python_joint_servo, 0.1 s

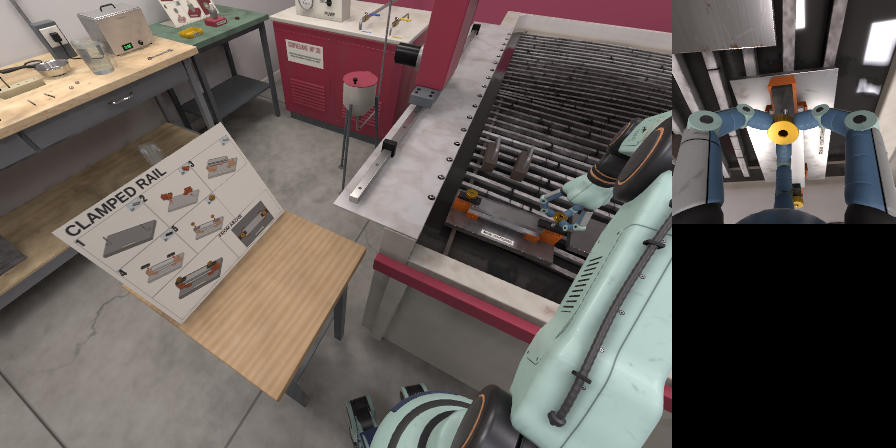R joints 53 45 67 8 62 -158, 368 -501 946, 1 0 -100, -21 98 0, 26, tips 0 -22 132, 18 10 132, -18 10 132. Torso joints 269. Base. Head -12 52. Camera 47 194 1512, 60 -13 -79, -21 -98 0
arm.servo_j([0.925, 0.790, 1.175, 0.134, 1.087, -2.760])
arm.gripper.move(0.026)
arm.move_thumb(0.000, -0.022, 0.132)
arm.move_index(0.018, 0.010, 0.132)
arm.move_middle(-0.018, 0.010, 0.132)
torso.move(0.269)
base.move(0.000, 0.000, 0.000)
head.move(-0.209, 0.907)

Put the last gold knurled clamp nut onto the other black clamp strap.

arm.servo_j([0.925, 0.789, 1.195, 0.135, 1.062, -2.763])
arm.gripper.move(0.011)
arm.move_thumb(0.000, -0.017, 0.129)
arm.move_index(0.010, 0.006, 0.127)
arm.move_middle(-0.011, 0.006, 0.128)
head.move(-0.209, 0.904)
